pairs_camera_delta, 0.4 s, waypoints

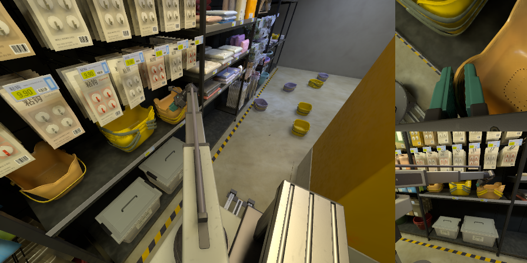R -176 -159 1009, -74 62 28, -27 -64 72, 12. Base. Head -57 41. Camera 1633, 0 -76 -65

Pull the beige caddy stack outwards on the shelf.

position x=+7 y=+2 z=-2 rotation rx=-0.6 ry=+0.3 rz=+0.1 grip=-12 | base forward=+0 left=+0 turn_left=+0.0
